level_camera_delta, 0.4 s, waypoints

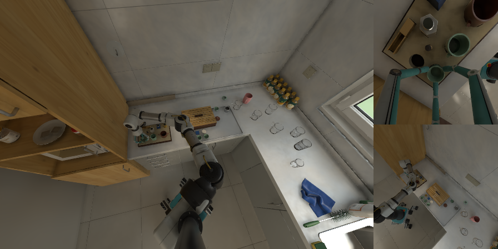R -387 1020 455, 0 100 -1, 36 -1 -93, 40, tips 0 -26 199, 23 13 199, -24 13 199. Base. Head -46 59. Camera 1074, 0 86 51, 100 0 0

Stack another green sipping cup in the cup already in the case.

R500500500500500500505t500498500i502501500m497501500 B500500500
